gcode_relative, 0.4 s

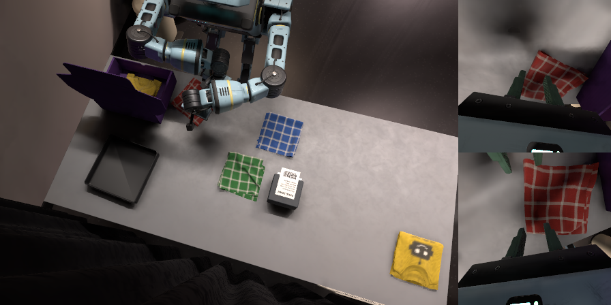R 423 59 878, 19 -15 -97, -20 -97 11, 37. L 535 30 880, -18 -4 -98, -21 -98 8, 37. Base. Camera 1039 349 2142, -28 -12 -95, -26 96 -4

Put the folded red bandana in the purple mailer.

T1 G91 G1 X7.8 Y5.4 Z-19.2 A0.3 B-0.4 C-9.4 S37.3
T2 G91 G1 X0.1 Y-11.6 Z-17.8 A-1.7 B0.0 C-9.8 S37.3
